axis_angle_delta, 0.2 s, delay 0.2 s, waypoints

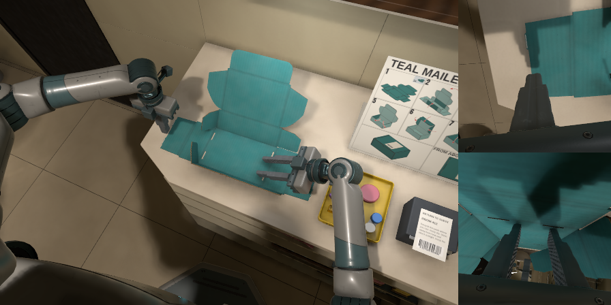R 541 -113 19, 12 83 -55, -99 14 0, 40. L 583 227 55, -2 5 -100, -10 -99 -4, 0. Base. Camera 145 -192 934, 41 19 -89, 27 -96 -9

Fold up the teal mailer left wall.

right position: -0.2 0.0 -1.3; rotation: -0.99 0.15 0.04 2.1
left position: 1.1 2.6 -2.6; rotation: 0.47 -0.46 -0.76 2.6
base: 0.0 0.0 0.0
